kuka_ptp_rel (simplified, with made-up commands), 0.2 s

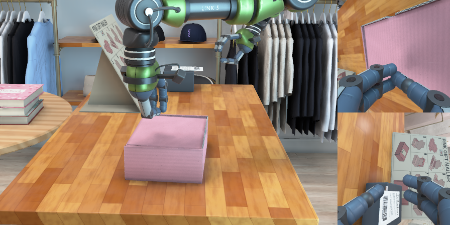R joints 44 6 71 28 -87 -99, 472 -344 135, 53 76 -36, 30 23 93, 26, tips 0 -22 145, 12 21 147, -12 21 147. L joints 48 5 84 2 -90 -134, 369 434 139, 5 -66 -75, -4 74 -67, 0, tips 0 5 144, 12 -4 146, -12 -4 146. Torso joints 815. Base. Camera -69 1387 422, 38 -89 -27, -92 -40 0

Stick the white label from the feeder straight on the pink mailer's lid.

R: PTP_REL {A1 0.39, A2 6.21, A3 -14.12, A4 3.20, A5 7.07, A6 -1.11}
R: GRIP(25.8)
L: PTP_REL {A1 3.59, A2 2.91, A3 -4.33, A4 1.29, A5 0.20, A6 2.63}
